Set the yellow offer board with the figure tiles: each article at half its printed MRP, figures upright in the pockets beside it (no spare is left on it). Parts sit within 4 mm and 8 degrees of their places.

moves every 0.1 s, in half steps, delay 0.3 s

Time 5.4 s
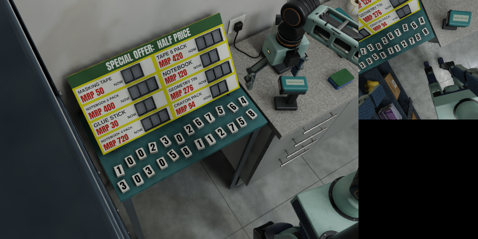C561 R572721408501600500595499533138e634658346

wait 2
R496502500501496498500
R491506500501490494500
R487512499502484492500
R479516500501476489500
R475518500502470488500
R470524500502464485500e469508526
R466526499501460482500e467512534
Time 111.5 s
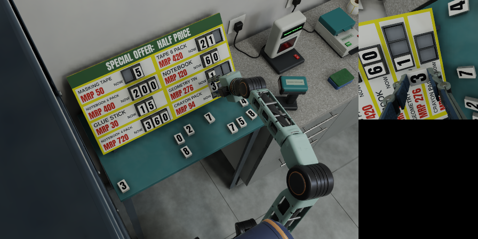C561 R540796453468578554541563433041e589729333

R501510519
hold
R497502501
R498500499502500501500
hold
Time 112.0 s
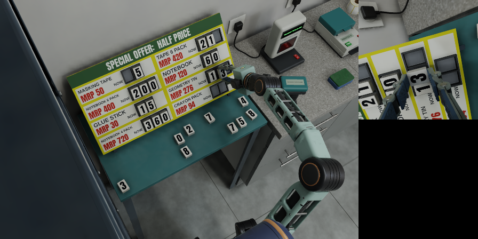C561 R551797469462565566532576443041e601735340

hold
R495508504
R491514511
R490514513
R493512512
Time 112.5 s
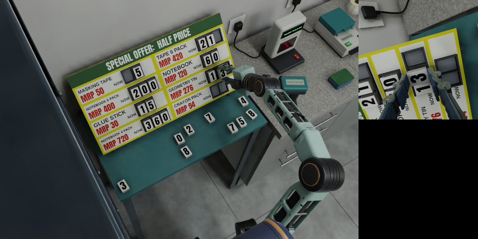C561 R550797469462565566532576444041e601735340

R496508507
R498504503500500500510
R499500502500500500509
R499502502
hold
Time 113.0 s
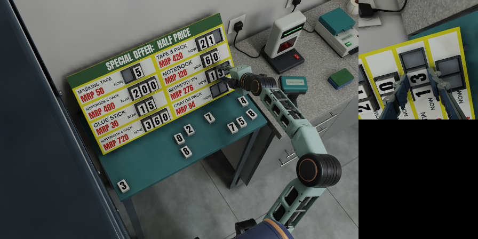C561 R549801472462565566532576444041e600736343

hold
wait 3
R506488490
R515478477498500499500
R531478460487498490500
R544490449474496481500e488486480
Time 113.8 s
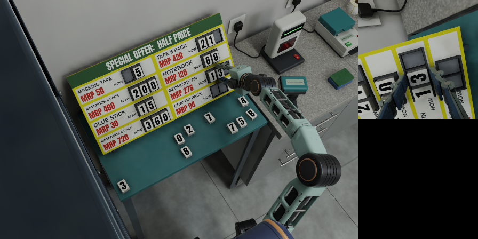C561 R548801472462565566532576444050e600737344

R558506441465494473500e488494493
R570522436459492470500
R572536437457492471500
R570548441455492470500
R567558446455490470500
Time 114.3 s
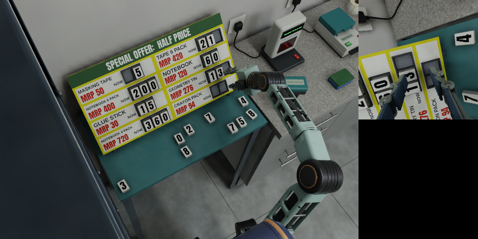C561 R556797463468576557540565436050e598733338

R563564448455490470500
R549568461459492475500
R533564475466494479500e502538561
R518546489480496487500
R506524497
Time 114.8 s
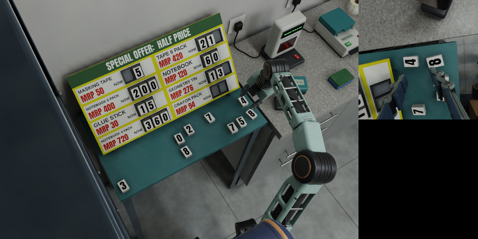C561 R577810445491598516559518422050e597737347

R501508498
hold
hold
hold
R500510500
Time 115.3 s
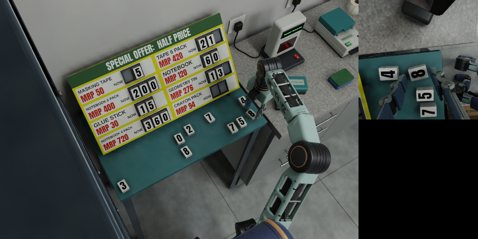C561 R581820442500600500563500422050e598743356

R500520500
R500522500
R498520499
R500514500
R500508500500500500482
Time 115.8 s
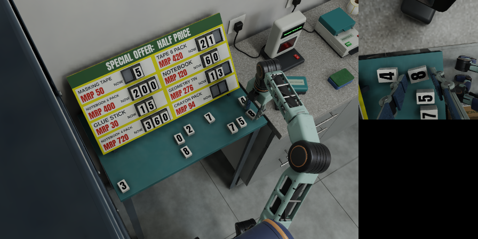C561 R581823442500600500563500422050e598743356

hold
R500502500
R500502500
hold
hold
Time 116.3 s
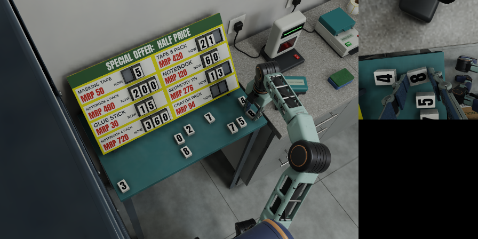C561 R581826442500600500563500422042e598743356

hold
hold
R500480500
R499456502502500501500
R491436511514502508500
R483432522527506517500
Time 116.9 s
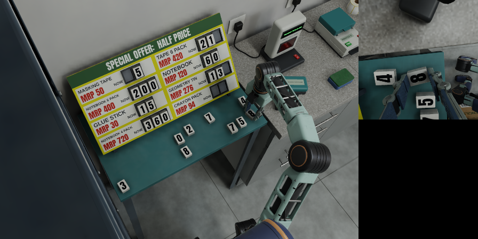C561 R581826442500600500563500422041e598743356

R472430537537508523500e512470442
R463434550543508526500e511476447
R455438560543508529500e509482455
R449444566543508529500e511488465
R449454570543508529500e515496477
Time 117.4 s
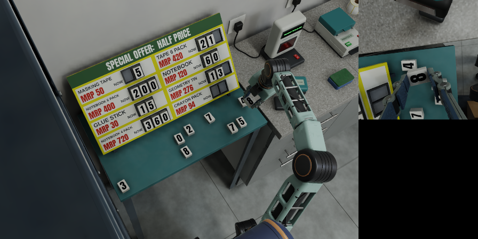C561 R576808448488597522557525422041e598738347

R450464573542508531500
R455484569539506529500
R462500559532506525500
R477508537519504515500
R488510516
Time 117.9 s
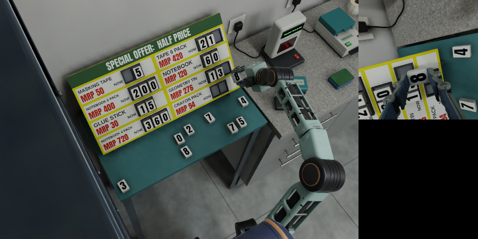C561 R563796467467575558540567437041e601735340

hold
R499504502
hold
hold
R496508507
